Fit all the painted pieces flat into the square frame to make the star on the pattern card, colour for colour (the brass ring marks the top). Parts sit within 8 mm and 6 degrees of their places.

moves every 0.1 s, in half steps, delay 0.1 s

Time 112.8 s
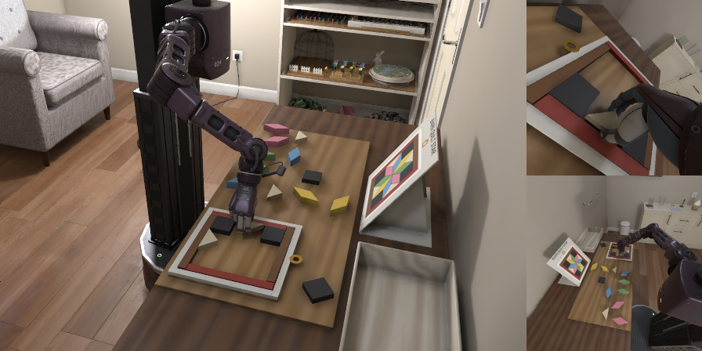C533 R501700494503599513473513405029t513517604i520558605m505560605r492535551l482534546e450617526

Rt501504500i500497500m500498500
R500502504t500501500i500499500m500499500
Rt500499500i500501500m500501500
Rt500496500i500503500m500503500
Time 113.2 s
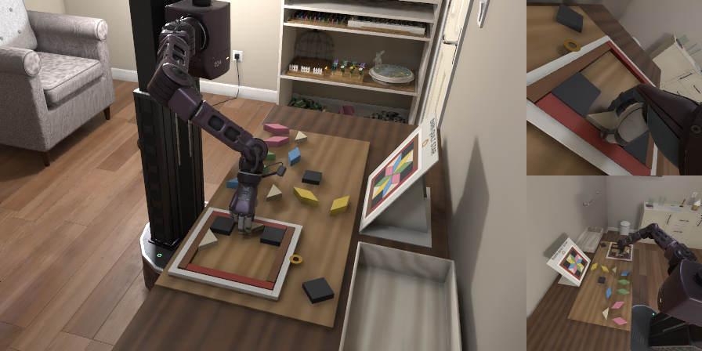C533 R501700494504599513473513405030t512517605i520559606m505560605r492535551l482534546e450617526

Ri500503500m500503500
hold
Rt500497500
hold
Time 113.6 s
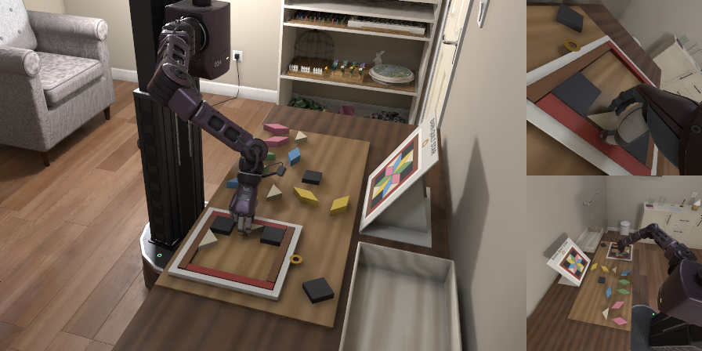C533 R501700494504599513473514405035t512515604i520562606m505563605r492535551l482534546e450617526

R500500504t500497500
R503500508
R503500512t501497500
R503500512
hold
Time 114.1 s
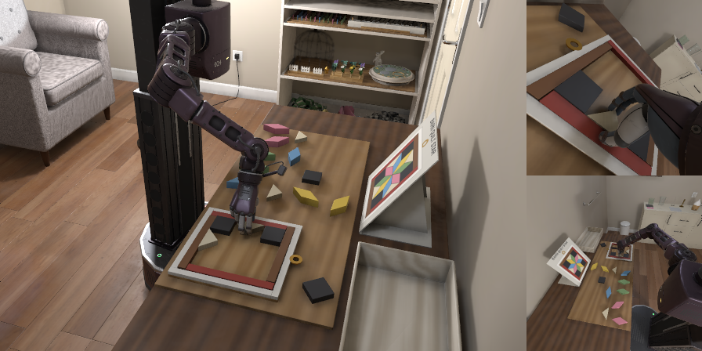C533 R501700496503599513473514405038t513512604i520563606m505564606r492535551l482534546e450617526

R499498502
R499498497m500499499
R499498497t500500501i499499499
Rt499502500i499501499
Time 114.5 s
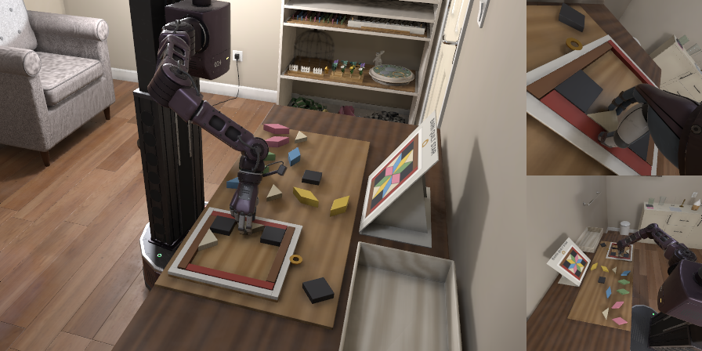C533 R501700495503599513473513405039t513512604i520563606m505563605r492535551l482534546e450617526

Ri500502500r500500502l500500501
Rt499503500m500501501l500499502
Rt500502500
R500492500
R498482499499500502500
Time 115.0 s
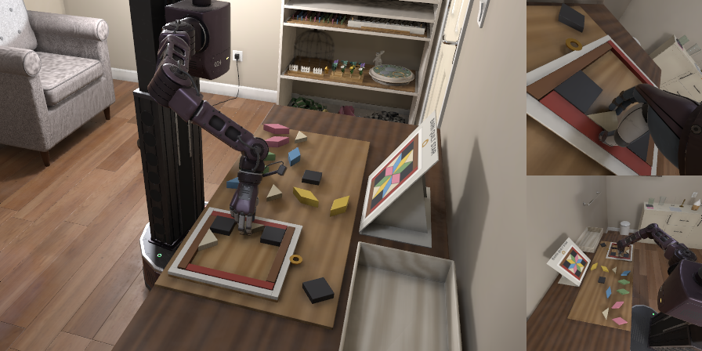C533 R501700495503599513473513405037t513514605i520564606m505564606r492535553l482533548e450617526

R498472499t500498500i500502500m501502500r500499501l500500501
R500466500r500500501
R507458519500494500500r500500502l500500501
R517442549500484500500l500500501
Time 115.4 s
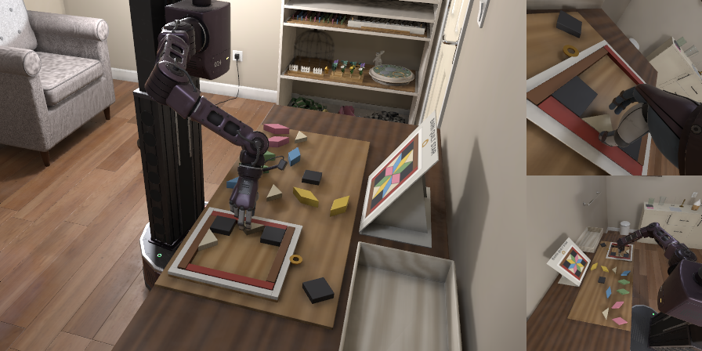C533 R502693496503599513475513404041t513513605i520566606m505566606r492534554l482533549e448614526

R524444577497476501500
R533462596497470501500
R537484607497466501500
R539496612497462501500
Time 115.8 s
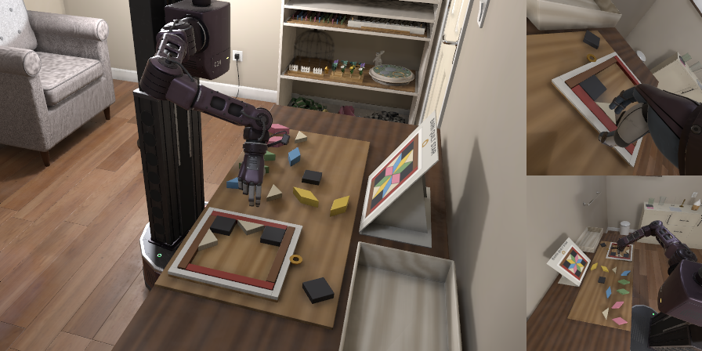C533 R507685513500599511494511401041t513512605i520566606m506566606r492534555l482533549e446612526

R539500612498462499500
R537500611498464499500
R536500609498464499500
R536500609498464499500
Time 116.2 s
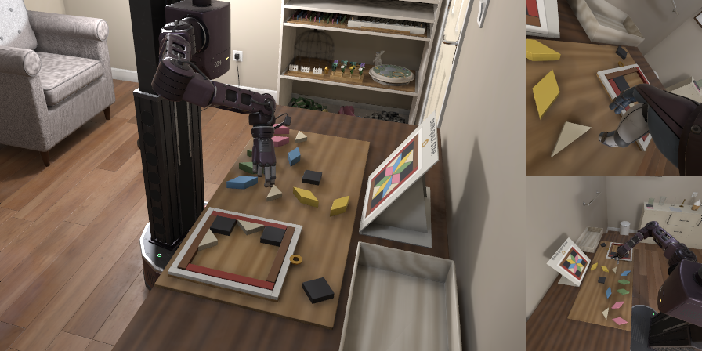C533 R515686536498600508520509402041t513512605i520566606m506566606r492534555l482533550e456612527

R536500609498464499500e595454523
R537498611498464499500e606450533
R538498610498464499500e603460540
R535498611500464500500e602468551
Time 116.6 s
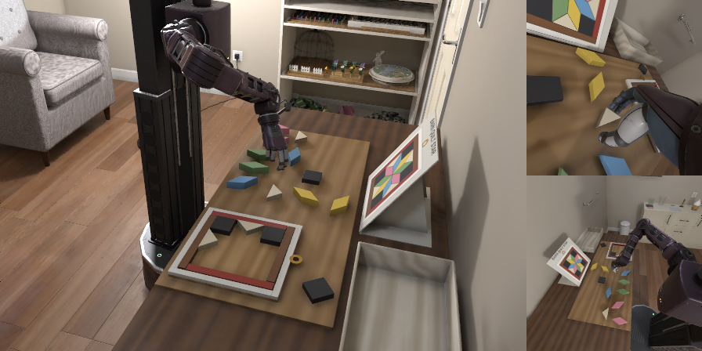C533 R522685558497600506544506411041t513512605i520566606m506566606r492534555l482533550e476604533

R535500611498464499500e596486555
R535498611498464499500e581508550
R535500611499464497500e574516554
R536500609499464497500e571508556
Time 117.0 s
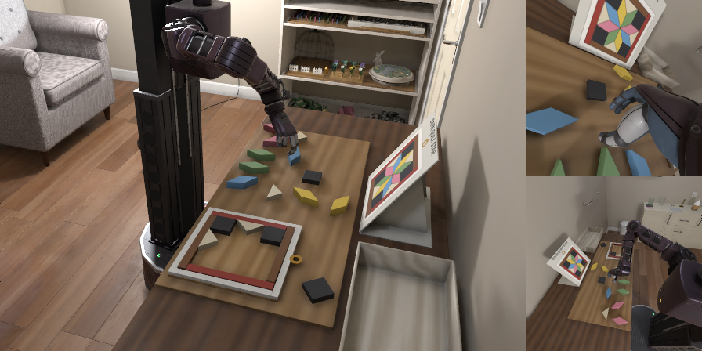C533 R529686580496600503565505424041t513512605i520566606m506566606r492534555l482533550e494604544

R537500611499464497500e571504565
R538498610499464497500e563508568
R535498611499464497500e559508573
R534500608499464497500e553506572
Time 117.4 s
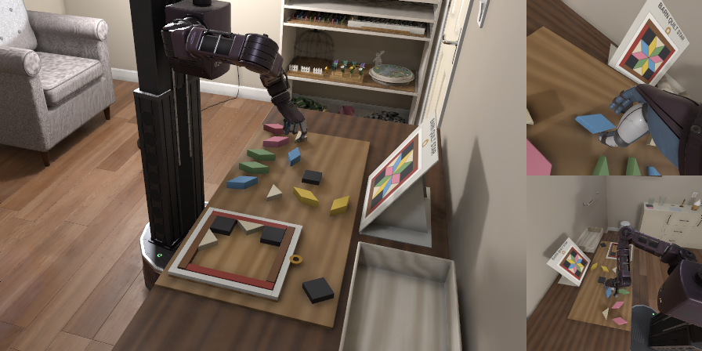C533 R537686602497600501582503443041t513512605i520566606m506566606r492534555l482533550e507605559

R535504611499464497500e548508573
R536512609500464496500e542520576
R529524595500468496500e533530568
R522534572499476497500
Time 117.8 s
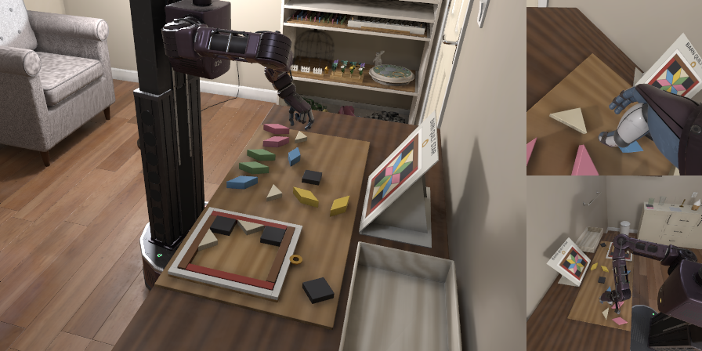C533 R544688623499600500594501465041t513512605i520566606m506566606r492534555l482533550e516608574

R514536546501484498500
R508528521e497556497
R501520507e492548483
R498510499500500500500e494526489
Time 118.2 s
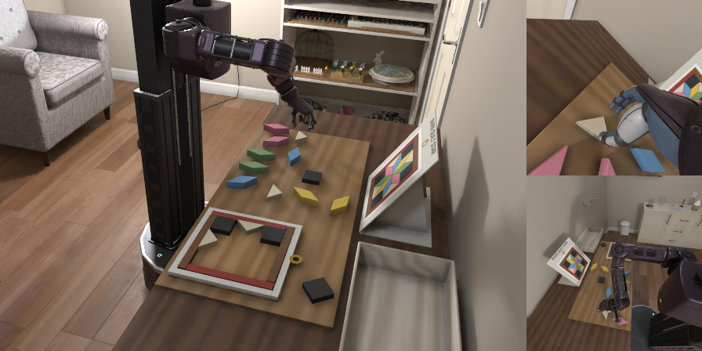C533 R546694629500600500596500472041t513512605i520566606m506566606r492534555l482533550e517618576

hold
hold
hold
R499510502
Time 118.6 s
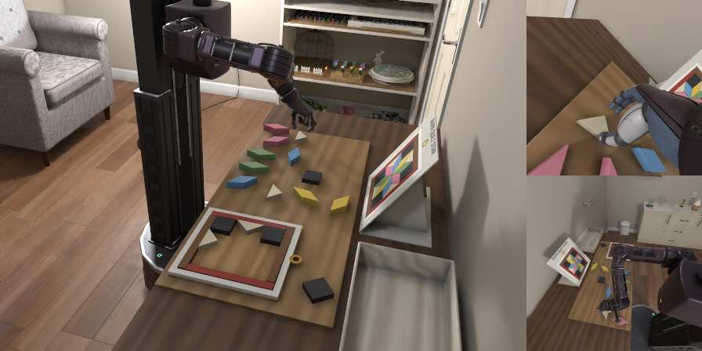C533 R546695629500600500596500472041t513512605i520566606m506566606r492534555l482533550e517618576

R501522503501500498500
R501530503e496534500
R501532503e495534498
R500526500
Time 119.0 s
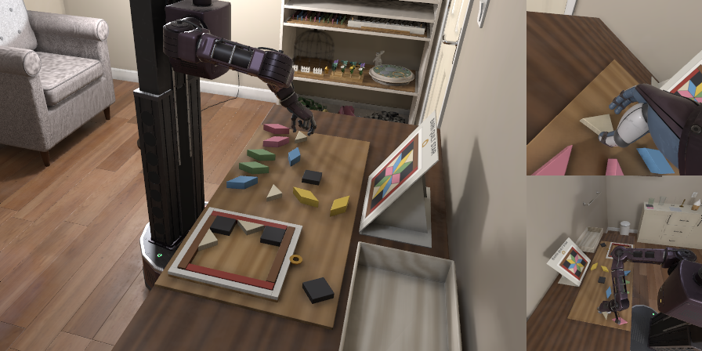C533 R546700629500600500596500472041t513512605i520566606m506566606r492534555l482533550e516624576

R499520502t500505500i500495500m500494500
R499512502
R499508502t500505500i500494500m500494500
Rt500505500i500494500m500494500
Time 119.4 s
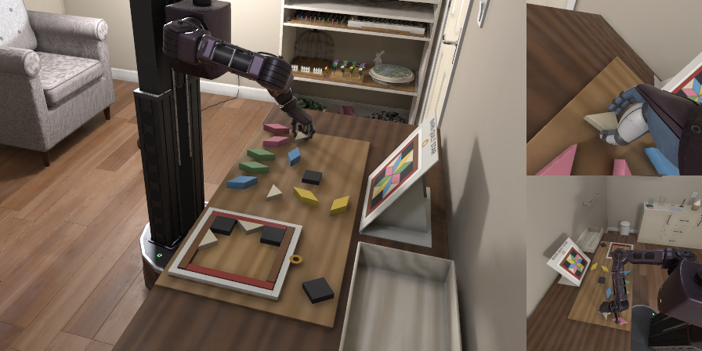C533 R546703629500600500596500472032t513516605i520562606m506561606r492534555l482533550e516626577

R499502502t500499500i500494500m500494500
Rt500503499i500498499m500498499
Rt500505499r500500498l501500499
Rl501500498
Ri499499500r500500498
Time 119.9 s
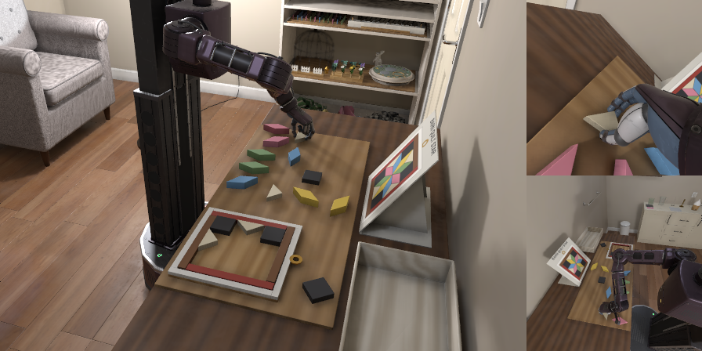C533 R546703629500600500596500472030t512516604i520559605m505559605r492534554l482533549e516627577

Rr500500498l500500498
R499494502
R500488500
R500478500
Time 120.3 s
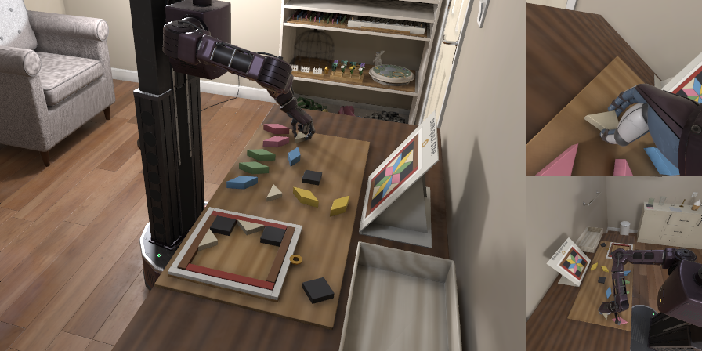C533 R546702629500600500596500472030t512517604i520560605m505560605r492534552l482533547e516626576

R500470500
R490452498500494504500
R476424489502484510500e494422469
R453420478503468517500
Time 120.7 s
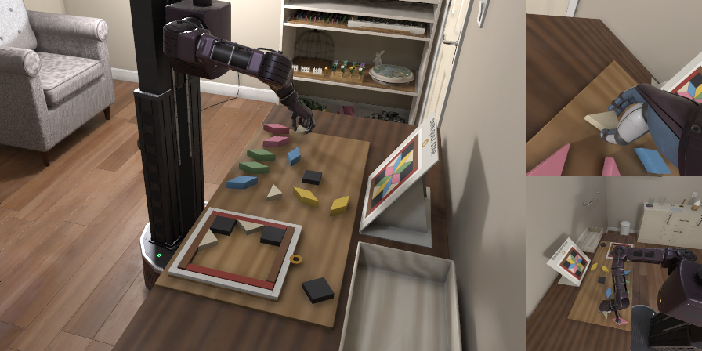C533 R544692628497600501597503477030t512517604i520560606m505560605r492534552l482533547e516617573

R433440468503452521500e465412436
R422466460502442525500e452442423
R423484456500440524500
R428492456496438523500
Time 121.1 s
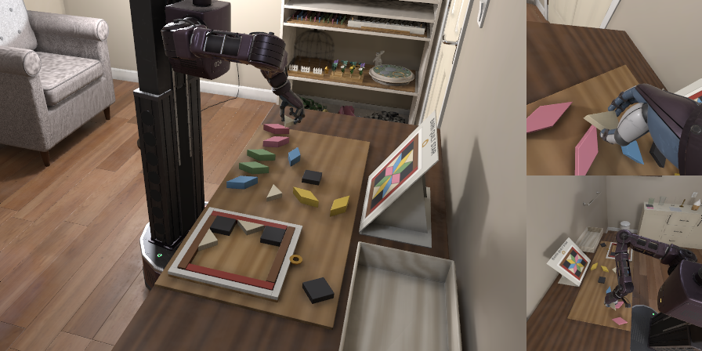C533 R529684621482598498598518513030t512517604i520560606m505560605r492534552l482533547e507604558

R432496456495438520500
R438496458494438517500
R443498456493438515500e458468466
R450498455492438514500e456488460
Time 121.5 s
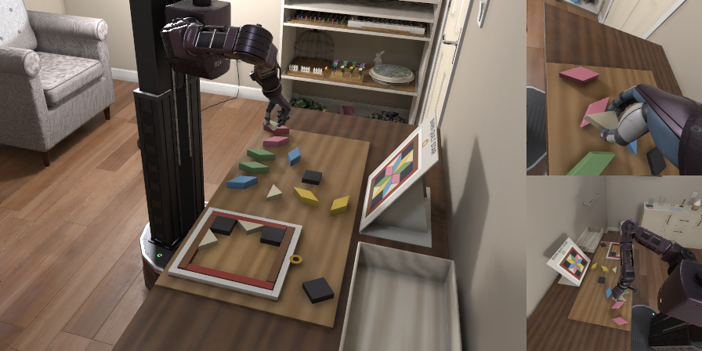C533 R516683611475596484580529552030t512517604i520560606m505560605r492534552l482533547e498596550

R454498455491438511500e453508454
R459498455492438507500e450516455
R463500455493438506500e446522454
R469500453496438505500e443524456
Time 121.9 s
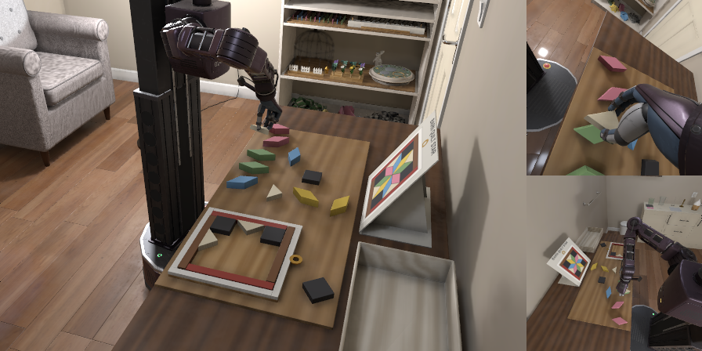C533 R508682600480593469550536579030t512517604i520560606m505560605r492534552l482533547e488599541

R474500451497438503500e443522461
R481500450498436499500e446516469
R486502448500438500500e447516472
R492502446502438501500e446520473
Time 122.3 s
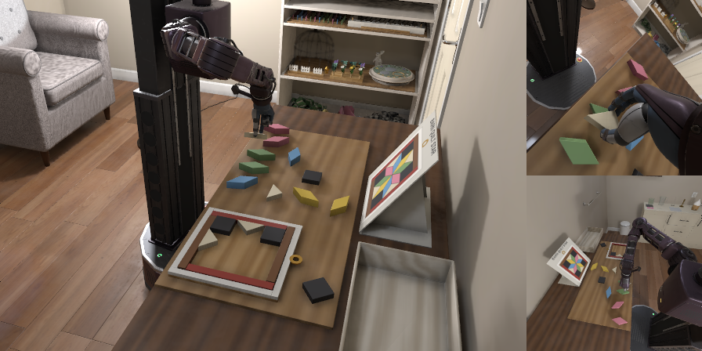C533 R505683590495593463512537592030t512517604i520560606m505560605r492534552l482533547e477603534

R496502446504438502500e454512479
R503502444506438501500e465502486
R510502443508436501500
R518502442508438501500
